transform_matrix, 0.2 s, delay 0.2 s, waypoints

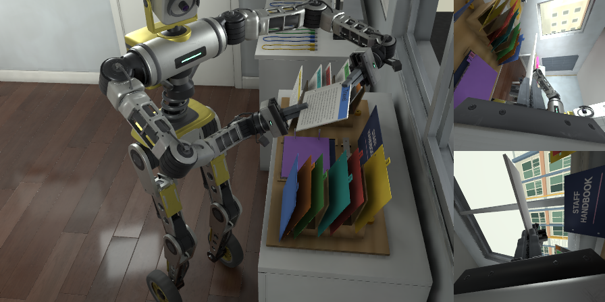R 408 177 1089, 70 59 41, 34 22 -91, 3. L 471 292 1141, 6 -98 -21, -34 -22 91, 3. Base. Camera 1175 -778 1894, -60 51 -62, 67 74 -5
right matrix: 0.626 0.344 0.700 0.408 -0.779 0.221 0.587 0.177 0.047 -0.912 0.407 1.089; gripper: 0.003
left matrix: 0.937 -0.342 0.064 0.471 -0.014 -0.222 -0.975 0.292 0.348 0.913 -0.212 1.141; gripper: 0.003
base: 0.000 0.000 0.000

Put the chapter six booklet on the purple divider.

right matrix: 0.626 0.344 0.700 0.407 -0.778 0.221 0.588 0.177 0.047 -0.913 0.406 1.089; gripper: 0.000
left matrix: 0.937 -0.342 0.064 0.470 -0.013 -0.220 -0.975 0.291 0.348 0.914 -0.211 1.141; gripper: 0.017
